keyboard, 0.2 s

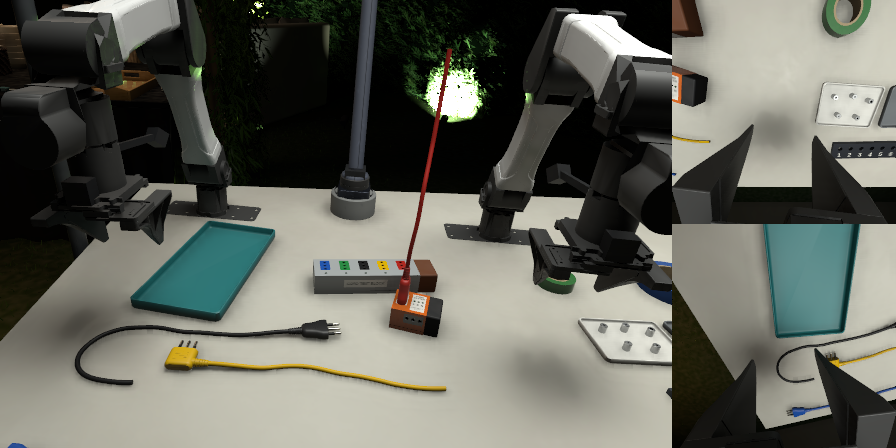R -265 305 543, 4 100 -1, 100 -4 -5, 75. L 322 312 492, 1 100 2, 99 -1 -14, 75. Camera 423, 2 45 89, 100 -5 0

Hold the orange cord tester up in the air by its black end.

R> d12 r5 w3 k2 q4 l3 L> a6 f3 w1 k1 e5 j1
